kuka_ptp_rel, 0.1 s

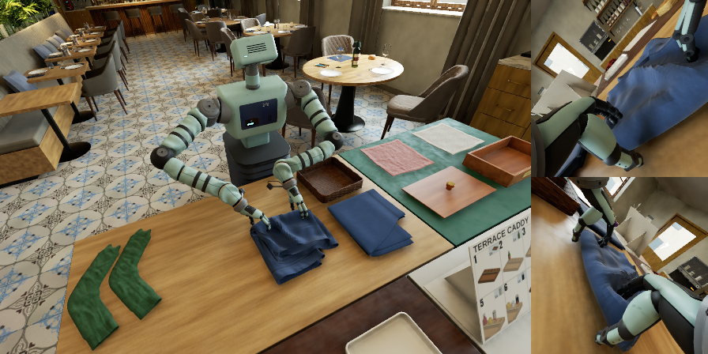R joints 62 65 -82 106 36 -25 58, 512 -165 22, 17 15 -97, 75 63 22, 63, tips 13 2 105, 18 78 106, 4 78 105. L joints 65 23 -77 97 47 -112 135, 509 9 24, 22 5 -98, -96 -18 -22, 61, tips 13 -2 104, 18 -76 105, 4 -76 105. Torso joints 243. Base. Camera 1213 -355 853, -75 24 -62, 36 93 -6

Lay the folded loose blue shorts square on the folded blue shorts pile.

R: PTP_REL {A1 -0.12, A2 -0.32, A3 0.03, A4 -0.35, A5 -0.11, A6 0.06, A7 -0.05}
R: GRIP(63.2)
L: PTP_REL {A1 -0.10, A2 -0.02, A3 -0.10, A4 -0.08, A5 -0.18, A6 0.15, A7 0.00}
L: GRIP(61.4)
